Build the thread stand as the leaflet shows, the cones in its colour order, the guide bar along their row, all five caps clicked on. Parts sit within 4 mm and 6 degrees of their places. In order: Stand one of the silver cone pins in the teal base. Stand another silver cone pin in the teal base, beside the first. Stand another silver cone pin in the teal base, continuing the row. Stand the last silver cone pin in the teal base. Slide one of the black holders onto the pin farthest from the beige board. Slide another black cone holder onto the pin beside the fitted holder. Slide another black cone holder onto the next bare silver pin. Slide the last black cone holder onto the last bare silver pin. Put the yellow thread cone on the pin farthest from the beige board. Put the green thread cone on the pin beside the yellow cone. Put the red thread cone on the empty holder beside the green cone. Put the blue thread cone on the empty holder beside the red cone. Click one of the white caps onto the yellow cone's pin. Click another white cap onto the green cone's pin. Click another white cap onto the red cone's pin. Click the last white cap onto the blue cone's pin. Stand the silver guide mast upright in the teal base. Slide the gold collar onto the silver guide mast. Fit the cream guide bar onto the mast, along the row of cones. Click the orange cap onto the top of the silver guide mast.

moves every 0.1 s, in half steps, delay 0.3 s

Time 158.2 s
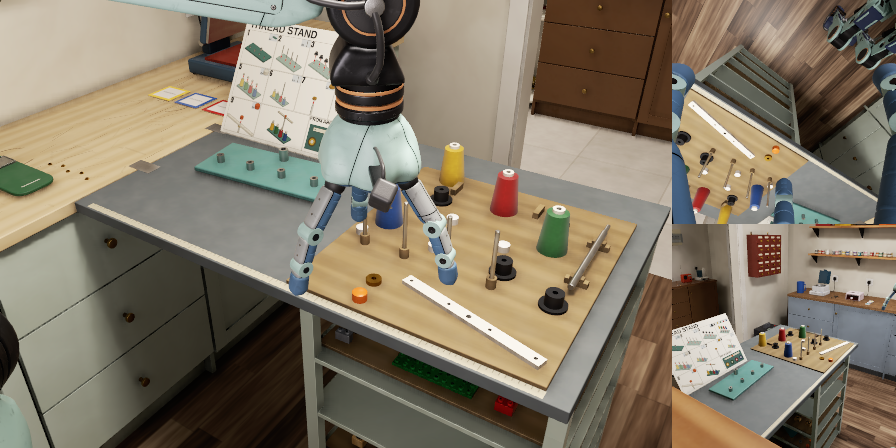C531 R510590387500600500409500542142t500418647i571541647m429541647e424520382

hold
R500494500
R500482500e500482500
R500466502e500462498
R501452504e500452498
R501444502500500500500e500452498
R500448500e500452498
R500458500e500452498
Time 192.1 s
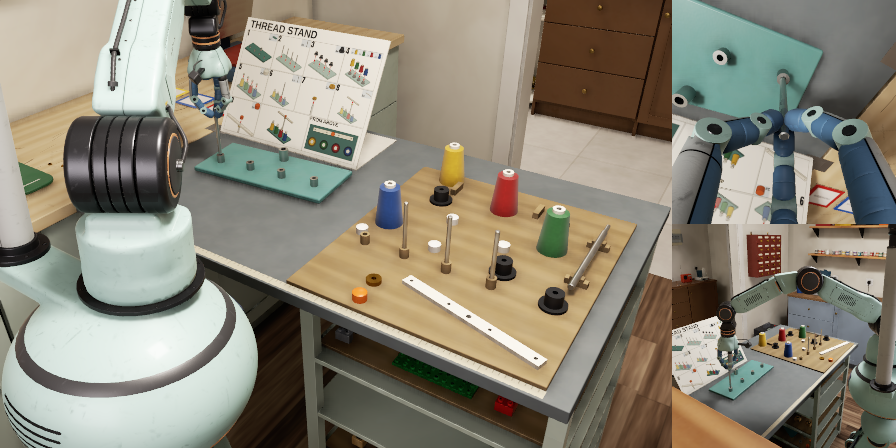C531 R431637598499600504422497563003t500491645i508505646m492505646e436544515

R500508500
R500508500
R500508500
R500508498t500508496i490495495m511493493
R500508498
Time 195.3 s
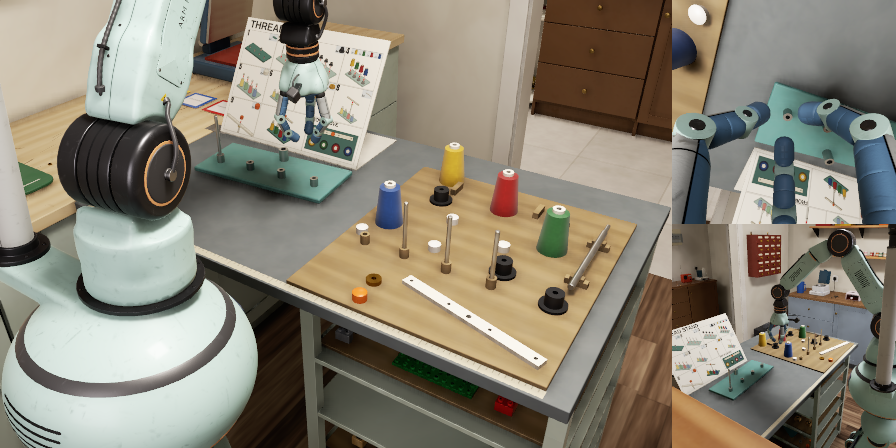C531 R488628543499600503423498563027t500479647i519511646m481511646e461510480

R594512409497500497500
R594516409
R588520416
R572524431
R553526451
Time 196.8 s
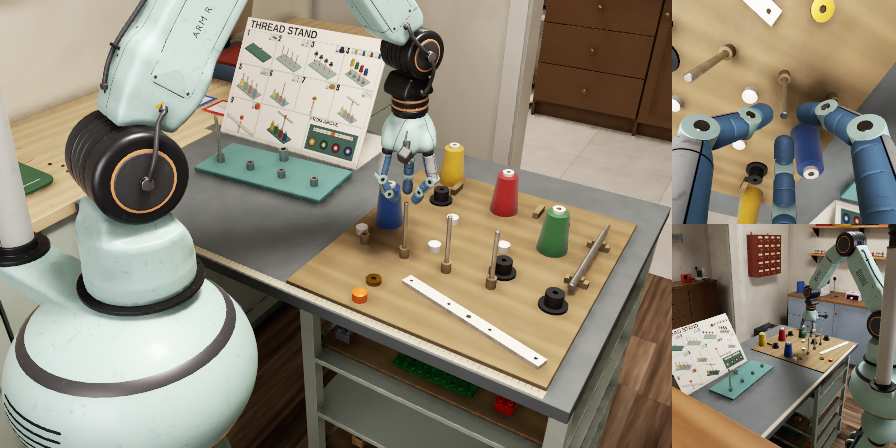C531 R531638501500600500423500563022t500482647i517510647m483510647e482512467

Rt500505500i495497500m505497500
Rt500505500i495497500m505497500
Rt500505500i495497500m505497500
Rt500502499i496498498m504498498
Rt500506496i491495494m508495494
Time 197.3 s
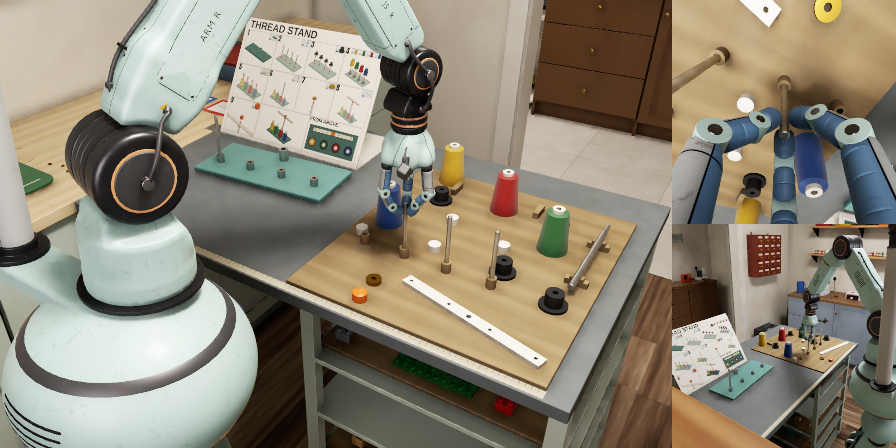C531 R531644502500600500423500563007t500489647i511506647m489506647e485515469

Rt500509494i487493491m513492491
Rt500510494i487493491
Ri488493492
Rm513493492
R500494500
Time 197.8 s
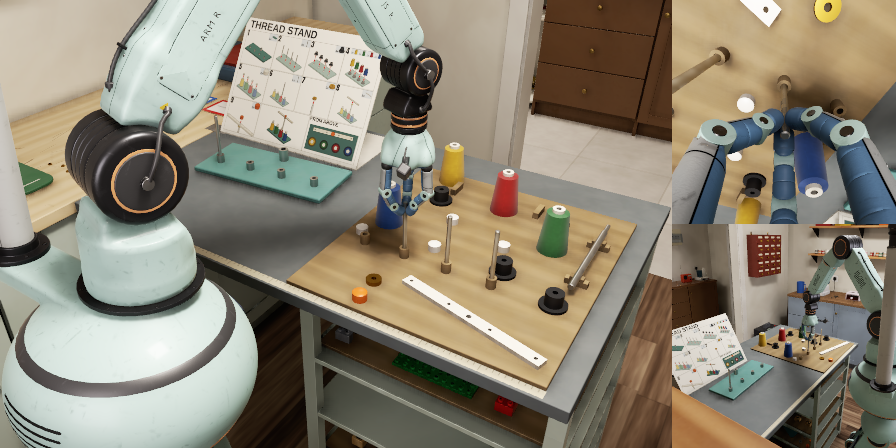C531 R531644502500600500423500563003t500491647i508505647m491505647e485515469

R500468500
R495442505
R472444532
R444464563
R426478585
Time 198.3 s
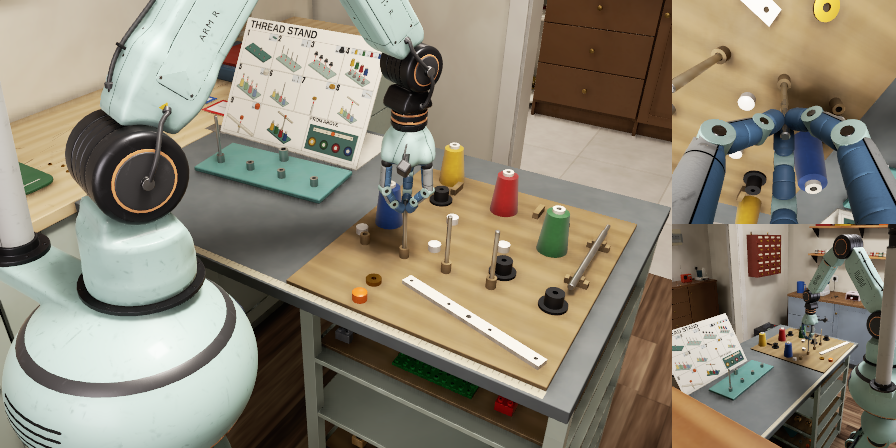C531 R531641502500600500423500563003t500492646i508505647m491505647e483514468

R416484595
R411490598
R411492598
R413496599
R413498599
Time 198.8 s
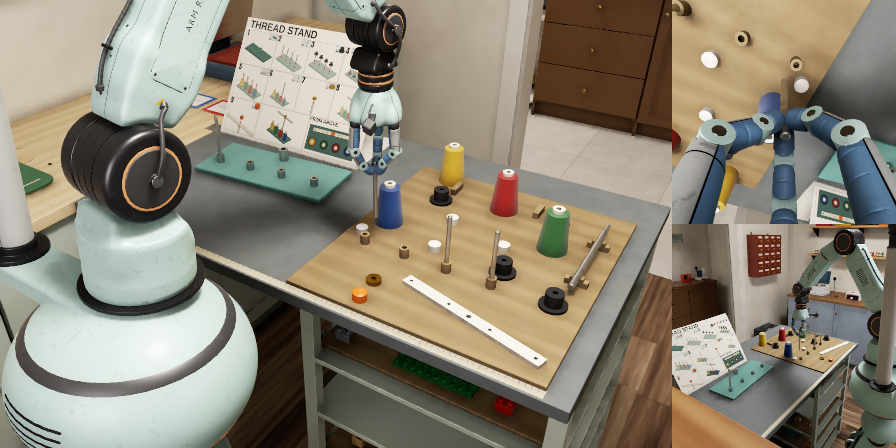C531 R515631519501600500423501563003t500492646i508505647m491505647e472510472

R413498599
R413500599502498500500
R413500597
R411502598
R411504598
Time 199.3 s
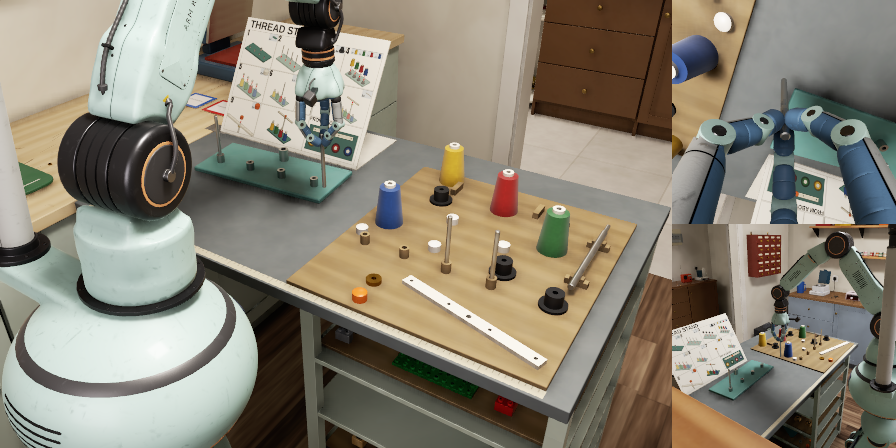C531 R491630546501600499423501563003t500492646i508505647m491505647e462513484

R413506597
R413510599
R418514594
R432520576504500501500
R450522556
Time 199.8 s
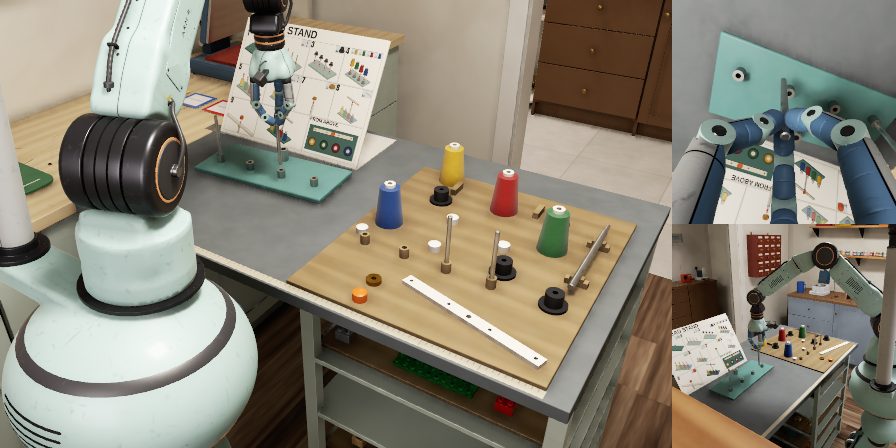C531 R466630573501600499422501563003t500492646i508505647m491505647e453524499

R475514527
R494506507
hold
hold
hold
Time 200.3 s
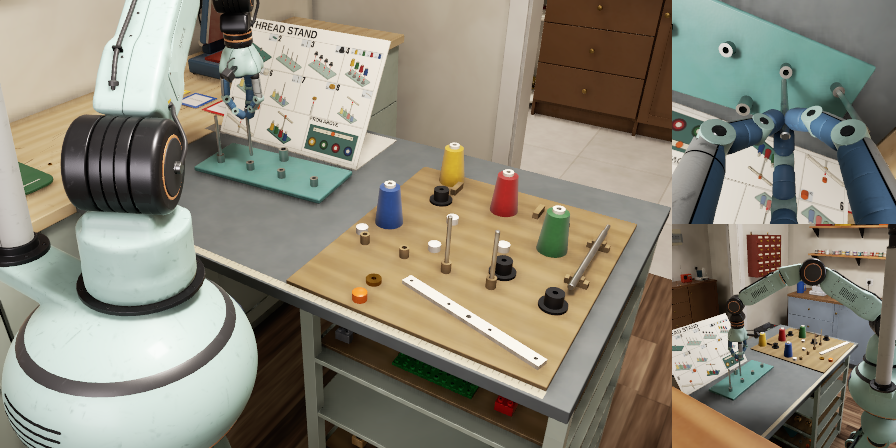C531 R450635590501600500422501563003t500492646i509505647m491505647e445537511

R500502498
R499504494501500502500
R500506492
R500506492501500502500
R500506492
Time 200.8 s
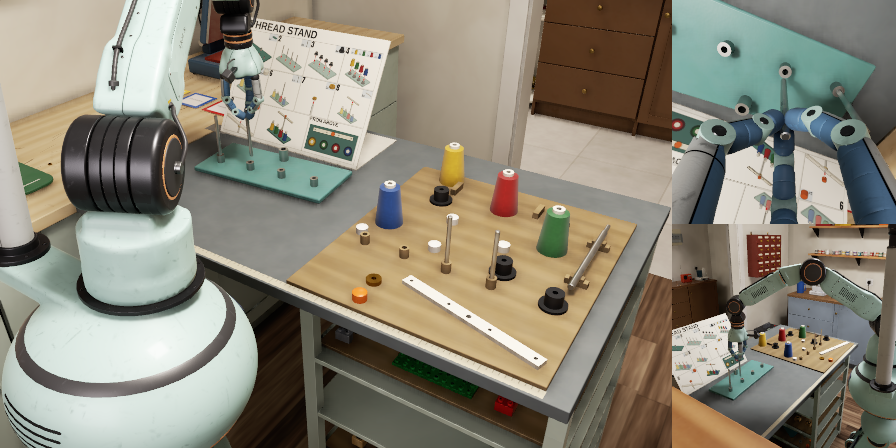C531 R450635590501600501422500563003t500492646i509505647m491505647e445537511

R498506491502500500500
R499506494502500500500
R500504498i487494493
R500506500
R500508500
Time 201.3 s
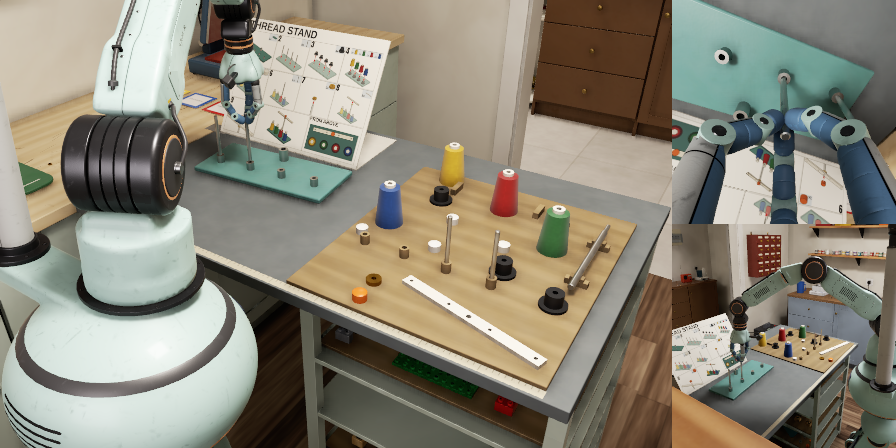C531 R450637588499600502422498563003t500492646i509505647m491505647e446535509

R500508500
R500500500
hold
hold
hold
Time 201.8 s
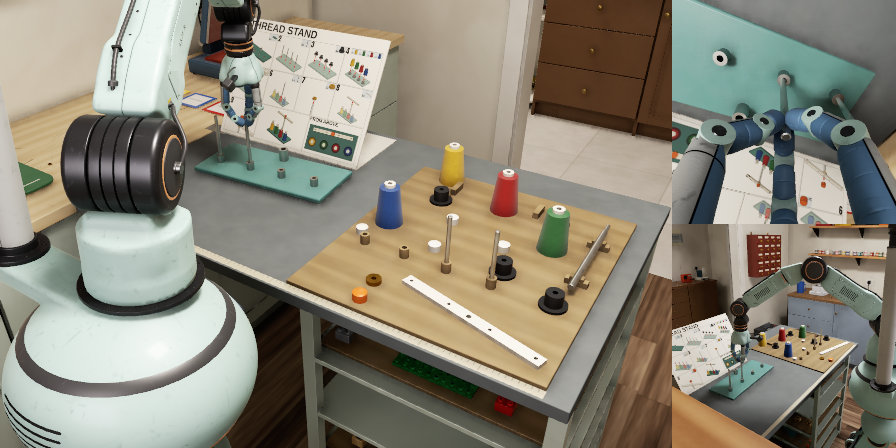C531 R450638588499600503422497563003t500492646i508505647m491505647e446535509

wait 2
R500500500
R500494500
R500488502
R502486511
R502488517
R501492513
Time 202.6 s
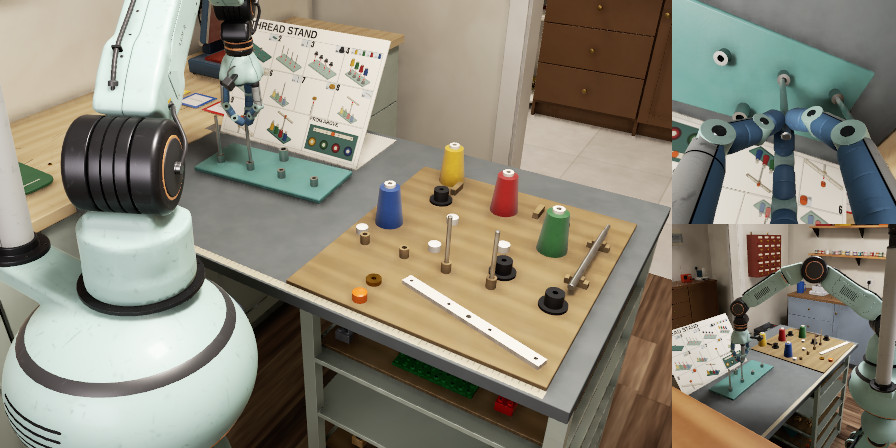C531 R450637588499600503422497563003t500492646i509505647m491505647e446535509

hold
hold
R500500500t500508496i487493492m513493492
hold
R500504498
R499506494500500502500
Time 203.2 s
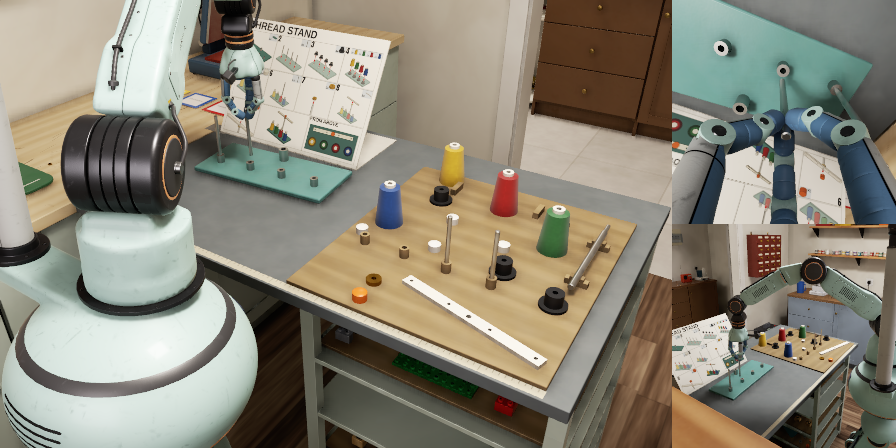C531 R450635590499600503422497563003t500492646i509505647m491505647e446536510

R500506492
R500504492500500502500
R500506492500500502500
R500506492500500502500
hold
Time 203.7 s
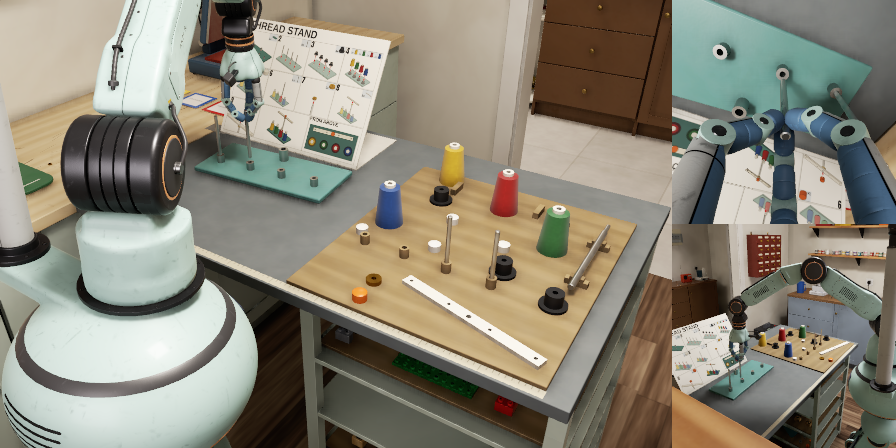C531 R450636589498600503422497563003t500492646i509505647m491505647e446536510

R500502500
R500504500
R500506500
R500506500
R500506500
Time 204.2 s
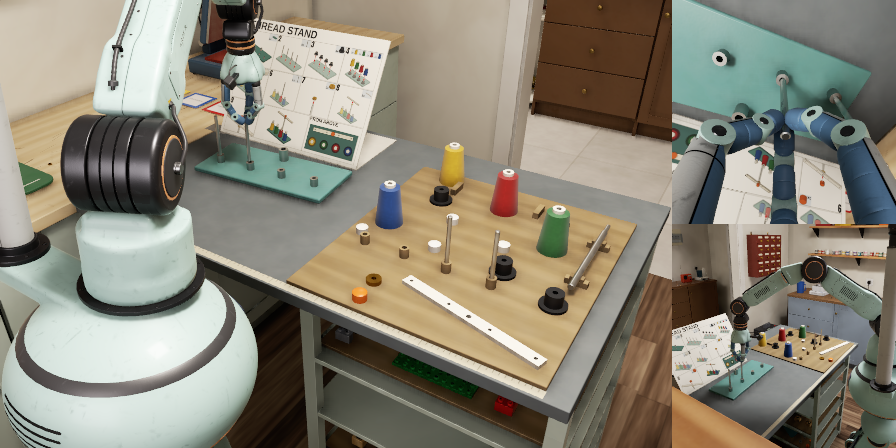C531 R450637588497600503422496563003t500492646i509505647m491505647e446535509

R500506500
R500508500
R500508500
R500508500
R500508500
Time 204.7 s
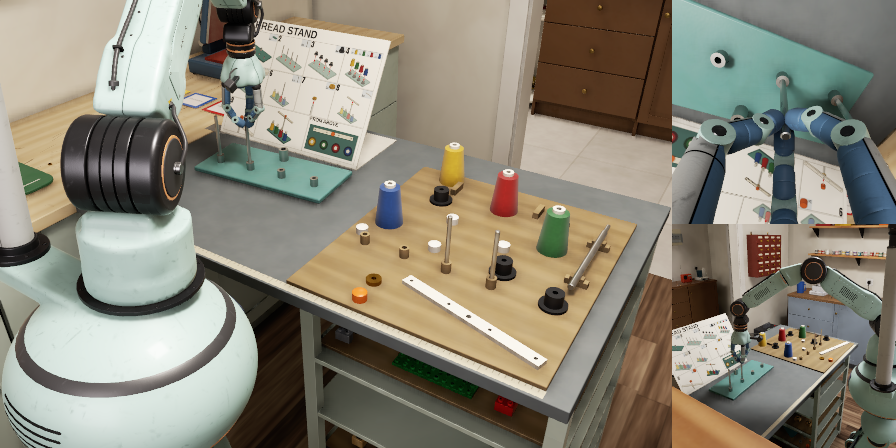C531 R450639588497600502422496563003t500492646i509505647m491505647e447536510

R499508498
R499508498
R500508500
hold
hold
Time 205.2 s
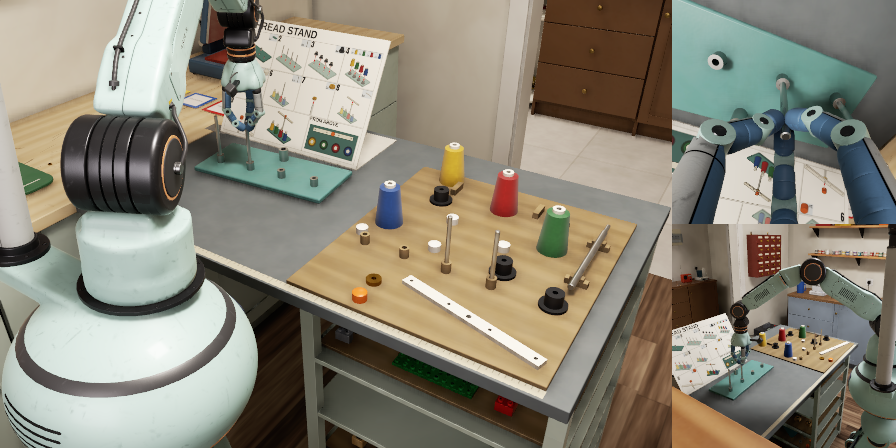C531 R450641588497600502422496563003t500492646i509505647m491505647e447537510

hold
R500498500t500506497i490495494m510495494
Rt500502499i496498498m504498498
R500496500t500499500i501501500m499500500
R500492500t500497500i503502500m497502500
R505472495t500495500i504502500m496502500
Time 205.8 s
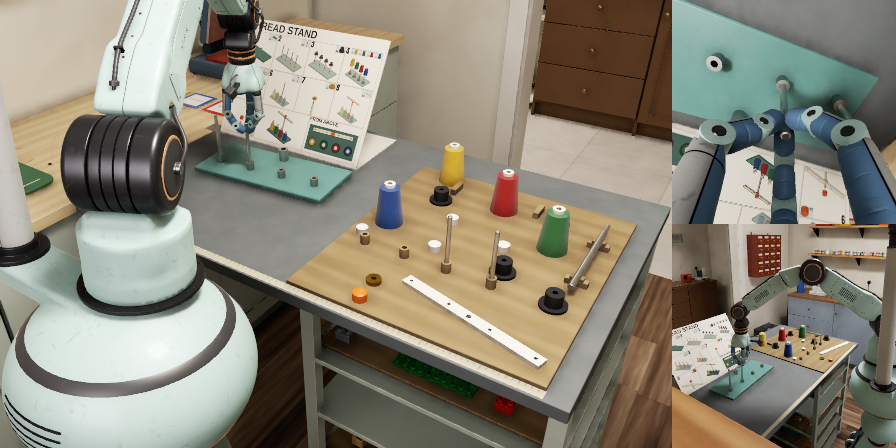C531 R450642588497600502422496563003t500492646i509505647m491505647e447537511

R516450485t500487500i510506500m490506500
R538440460t500490500i508505500m492505500
R562442437m495503500
R578454424i502501500
R583468417498500500500
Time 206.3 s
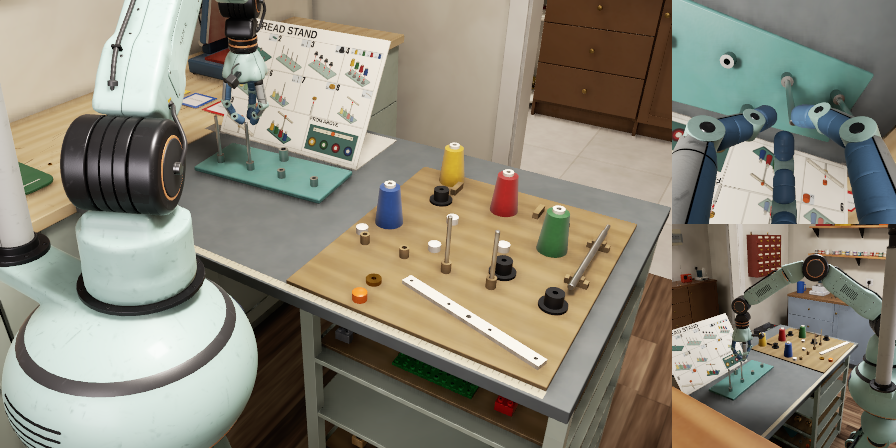C531 R453634585497600503422496563020t500482647i516509647m484509647e447533508

R586480416
R586488416497500497500
R586492416
R584496413
R587500412
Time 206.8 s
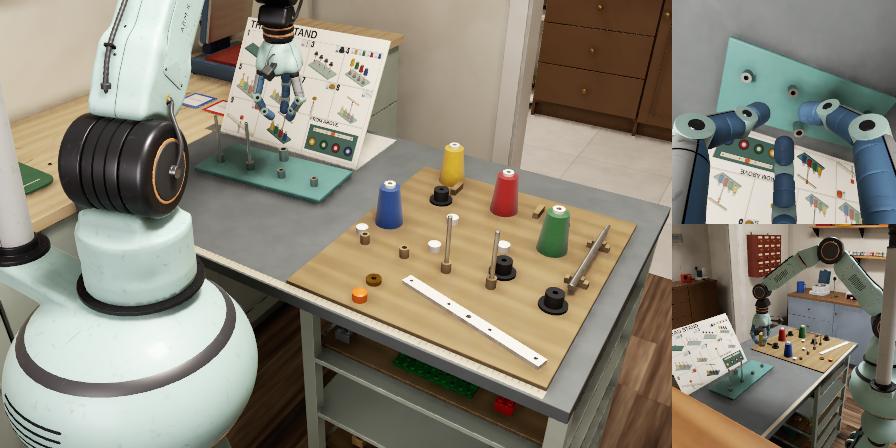C531 R475625564497600503422496563027t500478646i519511647m481511647e456518492

R586502416
R586504416497502497500
R586506414
R584510415
R586512416499500498500
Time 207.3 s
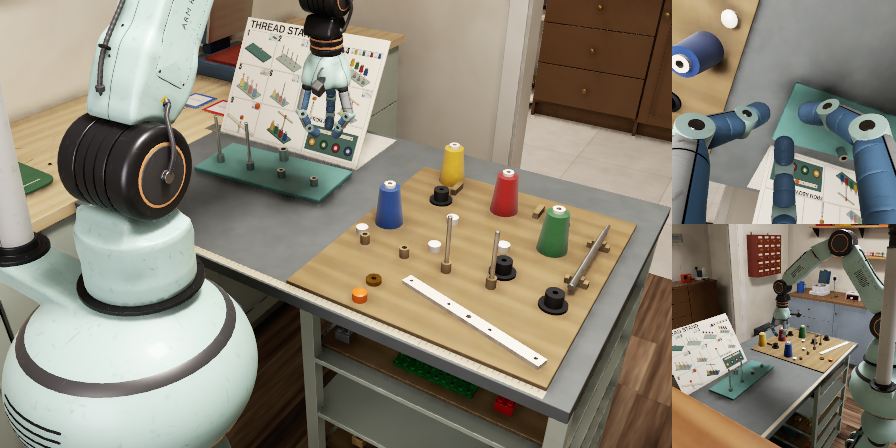C531 R498624540498600502422497563027t500478646i519511647m481511647e464511479

R586512414497500497500
R584514415
R583518417
R586520416
R584522415
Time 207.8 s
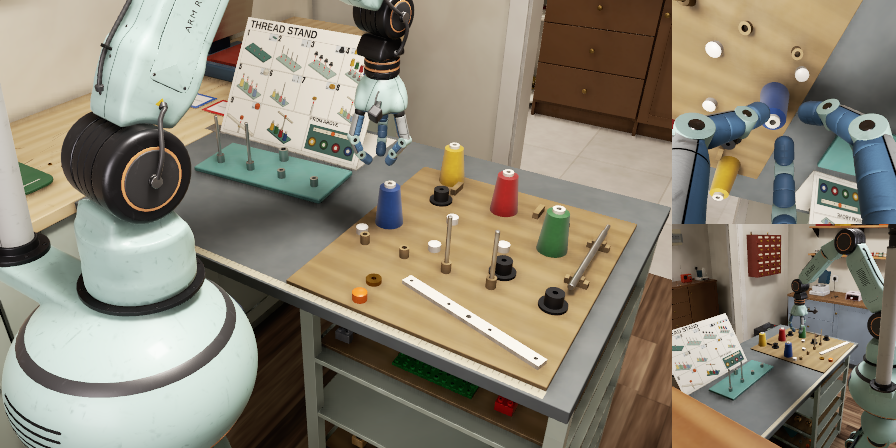C531 R522627516499600501423498563027t500478646i519511647m481511647e473509470

R579526420499500498500
R562530439
R545528457
R524516479
hold
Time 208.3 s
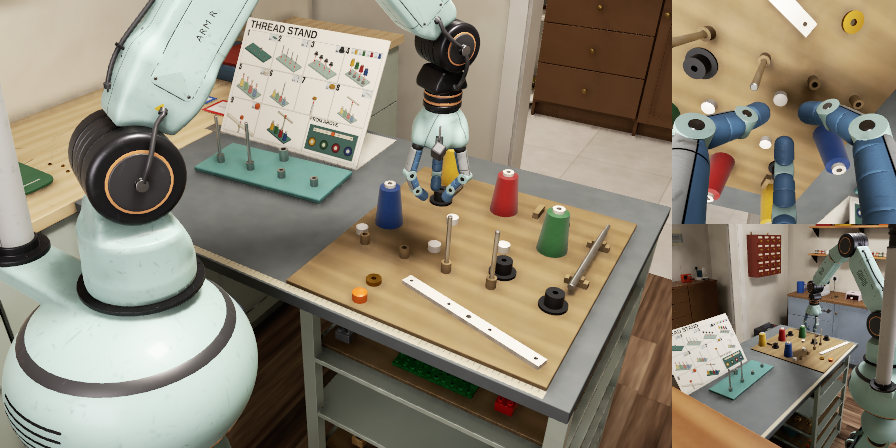C531 R544633494499600501423499563027t500478646i519511647m481511647e486513463

R500500500
hold
R500502500t500505500i495497500m505497500
R500518502
R500536502t500505500i495497500m505497500
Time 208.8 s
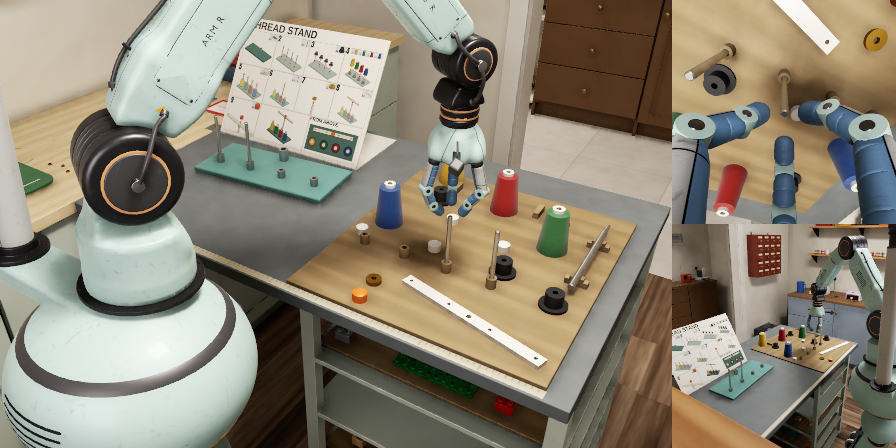C531 R549636490500600501423499563027t500478646i519511647m481511647e491516462

R500536502t500505500i495497500m505497500
R500526500t500505500i495497500m505497500
R498514500t500505500i495497499m505497499
Rt500505500i495497499m505497499
R500500500t500505500i495497500m505497500
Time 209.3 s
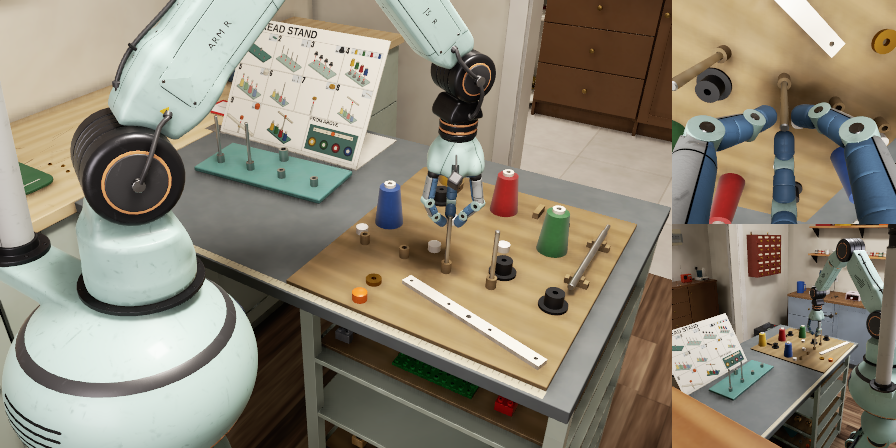C531 R549643490500600500423499563013t500486647i513507647m488507647e493519464

Rt500501499i498499499m502499499
Rt500504497i493496496m506496496
Rt500508495i489494492m511493492
Rt500510495i488493492m512493492
hold
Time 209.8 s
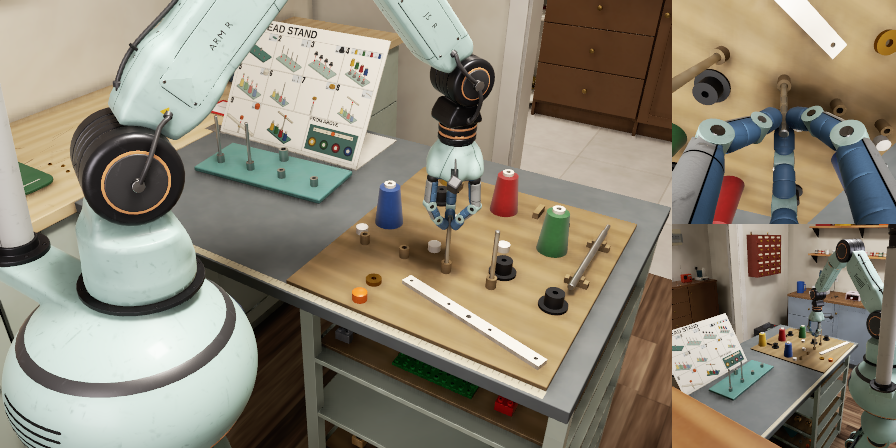C531 R549644490500600500423499563005t500489647i509505647m491505647e494519464

hold
R500470500
R497438503
R483420519
R466418539
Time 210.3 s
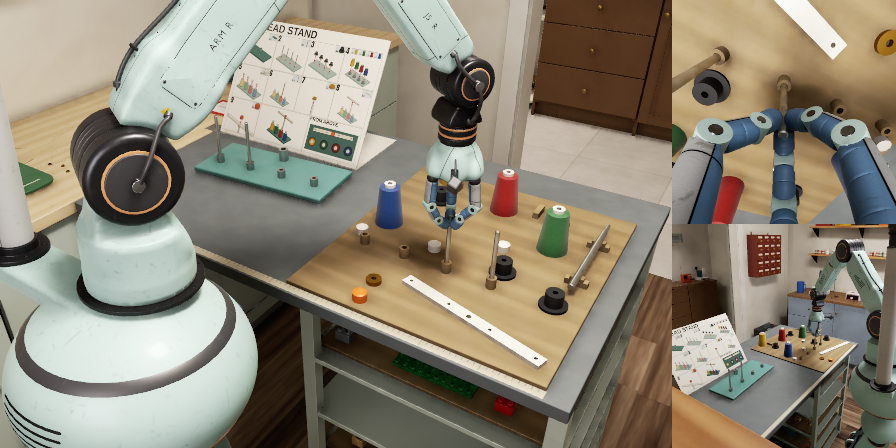C531 R549643490499600500423499563003t500490646i508504646m492505646e494519464

R446434561
R432454580
R423474591
R420486594
R418492594
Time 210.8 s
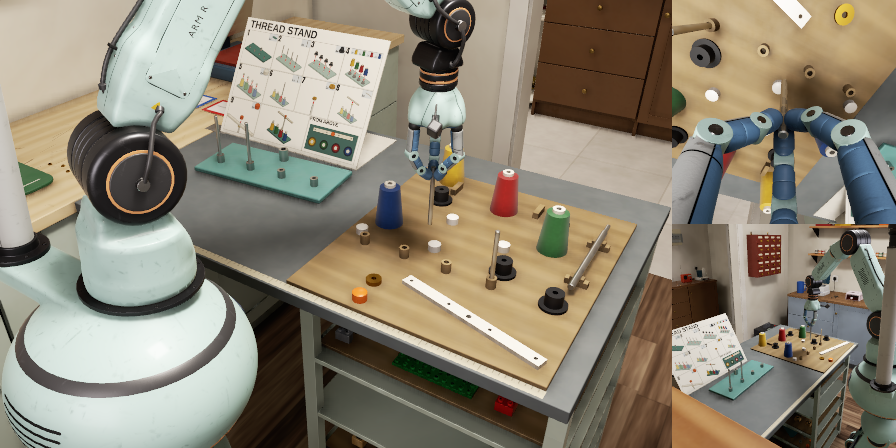C531 R539624500500600500423500563003t500490646i508504646m492505646e481510462

R418498594
R418504594
R418508596
R421510592502498500500
R421514592
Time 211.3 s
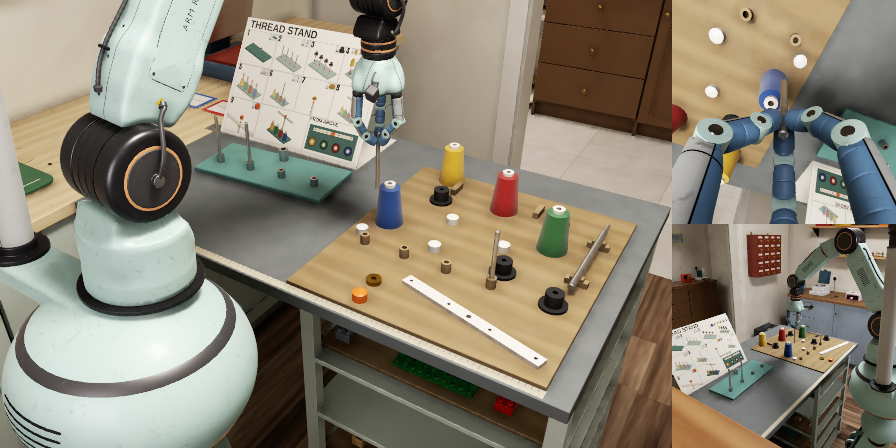C531 R517621526500600500423500563003t500490646i508504646m492505646e471509471

R421516592
R421518592
R418522594
R421524592
R421528592
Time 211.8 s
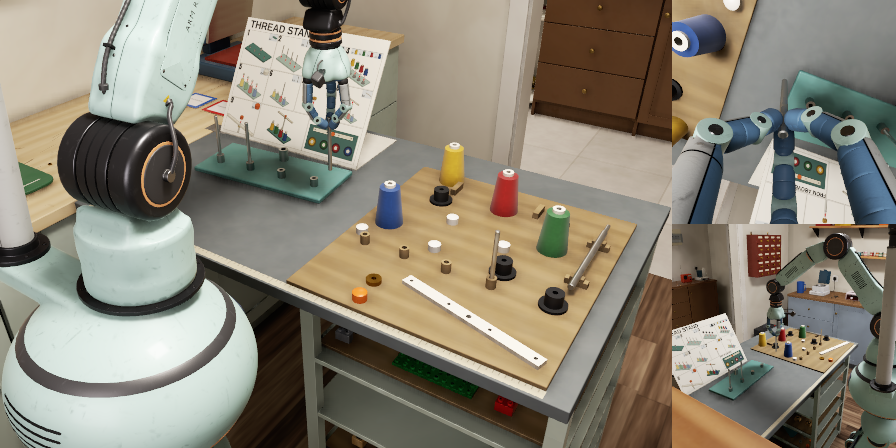C531 R494624552501600499422501563003t500490646i508504646m492505646e464514484

R426532585
R438534570
R457532549
R480520524
hold
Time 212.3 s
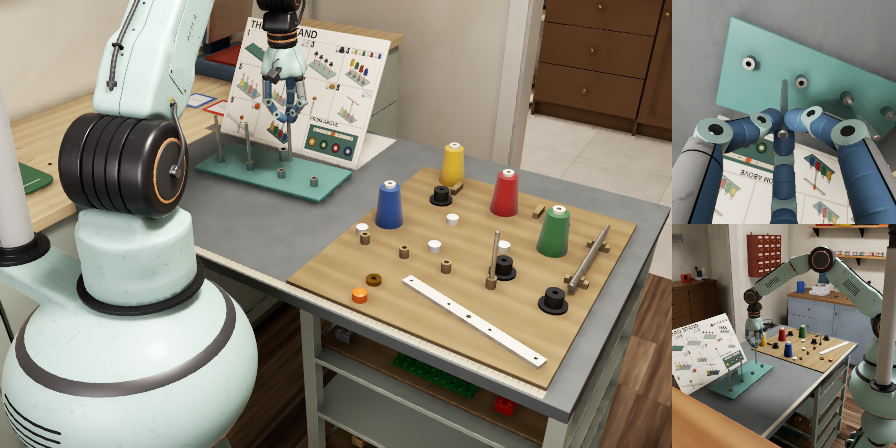C531 R473631576500600499422501563003t500490646i508504646m492505646e456526500

hold
R502500500502498500500
hold
R500500498
R499502494
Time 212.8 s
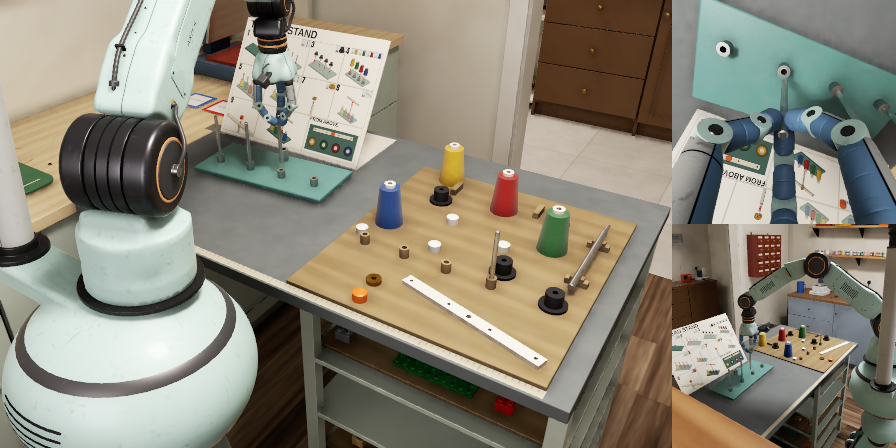C531 R469635580500600500422500562003t500490646i508504646m492505646e454531505

R498506491500502500500
R498506491
R498506491498500500500
R498506491
R499506494
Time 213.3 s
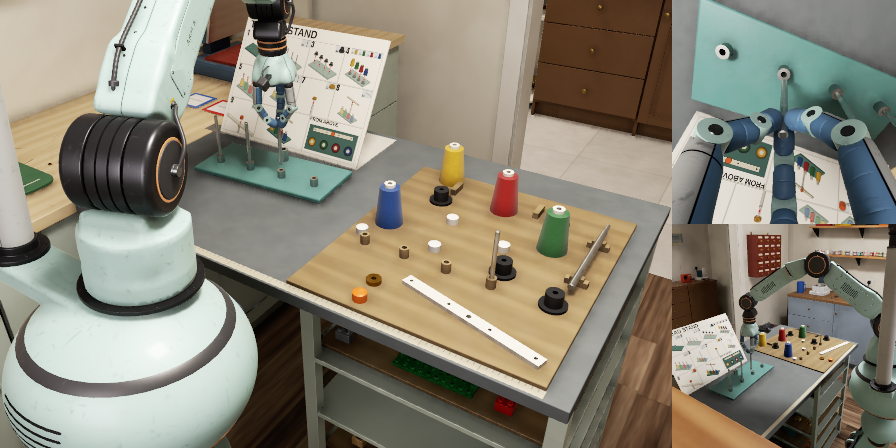C531 R468636579500600501422500563003t500490646i508504646m492505646e454531505

R500506498500500498500
R500506500
R500506500
R500506500t500509495i490493493m510493493
R500508500
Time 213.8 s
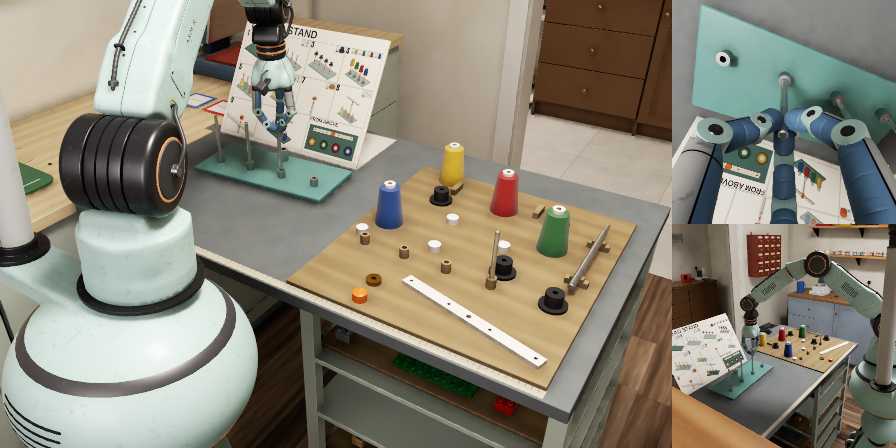C531 R468637578501600500422501562003t500490646i508504646m492505646e454530505

R500508500
R500508500
R500508500
R500508500
R500508500
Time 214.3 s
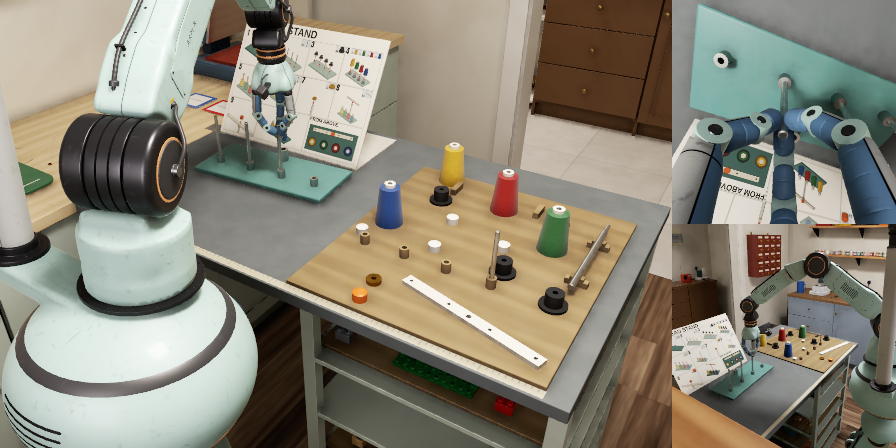C531 R468639578501600500422501562003t500490646i508504646m492504646e454531505

R500508500
R500506500
hold
hold
Rt500507497i492495496m508495496
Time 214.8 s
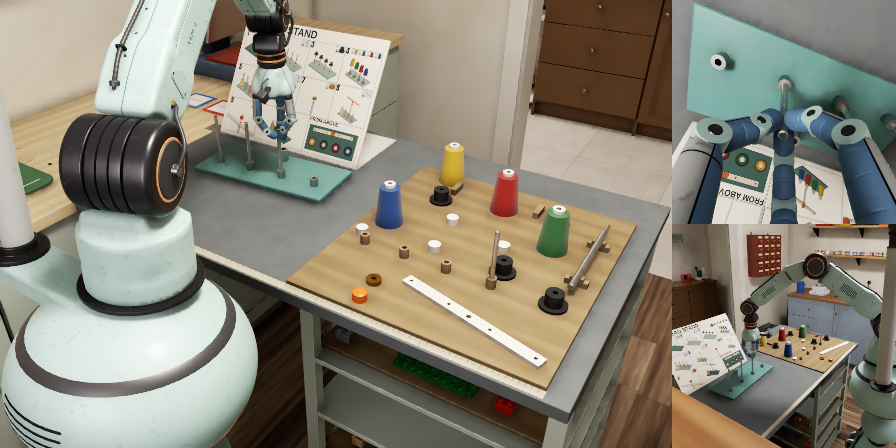C531 R468642578501600500422501562003t500490646i508504646m492504646e454532506

R500498500t500502499i497498499m503498499
R500496500t500499500i501500500m499500500
R500492498t500497500i503501500m497501500
R509474490t500495499i504502499m496502499
R522454478t500489500i510506500m490506500
R544448455t500491500i508506500m492505500
R566454431t500495501
